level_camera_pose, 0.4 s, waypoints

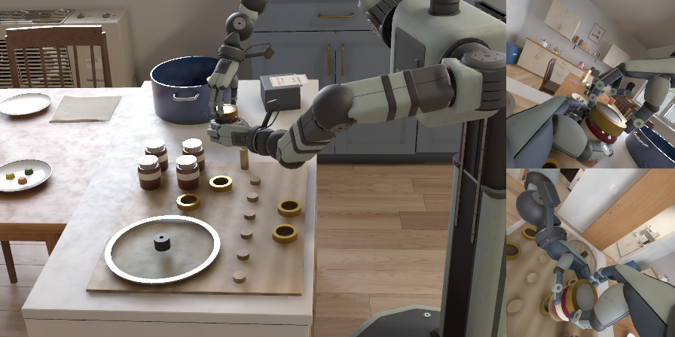R -101 773 1670, 0 100 -1, -53 -1 -85, 50, tips 12 10 104, 20 72 105, 6 72 105, -8 36 47. L -102 808 1662, -20 14 97, 98 1 20, 51, tips 13 -7 105, 18 -71 105, 4 -71 105, -11 -70 102. Base. Camera 1792, -2 49 87, 100 5 0
R475693668500600499447499415050t500500500i500500500m500500500r500500500 L475702665480514597598501520051t500500500i500500500m500500500r500500500 B500500500

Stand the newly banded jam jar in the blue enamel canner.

R475693667499600500402499481035t504540487i498479497m500478494 L475702665466514593594501534036t503460488i499524496m499511498r501505500
